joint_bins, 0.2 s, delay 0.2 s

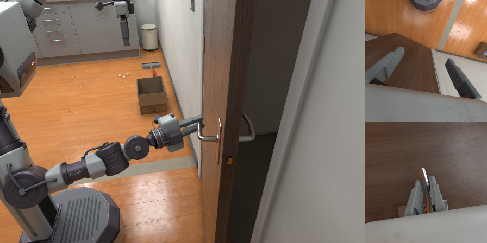R joints 16 32 -15 94 -1 -4 115, 693 -270 1022, 96 24 11, -14 13 98, 17. L joints 138 21 -119 104 -71 41 168, 472 131 1180, 0 0 -100, 0 100 0, 104. Torso joints 756. Camera 526 -900 1498, 12 80 -59, 98 -17 -3

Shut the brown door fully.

154 126 121 87 112 153 128 0 128 128 128 128 128 128 128 255 128
